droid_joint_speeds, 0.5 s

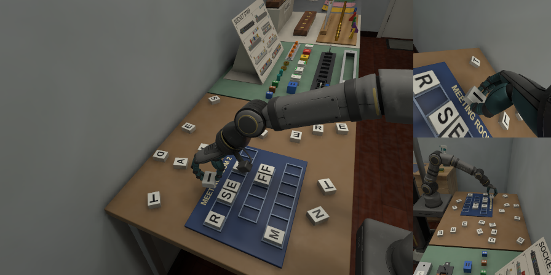R joints 13 18 13 98 8 30 -22, 563 13 65, -2 -3 -100, 97 23 -3, 26, tips 13 20 104, 18 59 105, 4 59 105. Torso joints 380. Base. Camera 360 379 556, 37 -67 -65, -90 -43 -6

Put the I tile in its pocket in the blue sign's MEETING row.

[0.78, -0.31, 0.24, 0.38, 0.75, 0.89, -2.25, 0.86, 0.002, 0.007, -0.004, -0.001, -0.006, -0.002, 0.000, -0.002, 0.000, 0.000, 0.000, 0.000, 0.000]
